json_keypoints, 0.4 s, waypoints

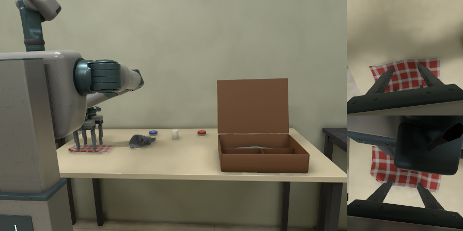R 535 100 26, 8 0 -100, 0 -100 0, 88. L 628 101 26, -8 0 -100, 0 -100 0, 89. Base. Camera -837 -601 535, 97 13 -23, 12 -99 -4
{"right": {"points": [525.8, 100.2, 145.9, 535.0, 154.2, 26.2, 535.0, 46.3, 26.2]}, "left": {"points": [637.4, 101.0, 145.6, 628.0, 46.5, 26.1, 628.2, 155.1, 25.9]}, "base": [0.0, 0.0, 0.000]}

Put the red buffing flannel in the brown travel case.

{"right": {"points": [524.9, 99.9, 138.3, 534.6, 154.0, 18.8, 534.5, 46.1, 18.7]}, "left": {"points": [636.3, 101.5, 137.9, 627.1, 46.9, 18.4, 627.3, 155.4, 18.1]}}
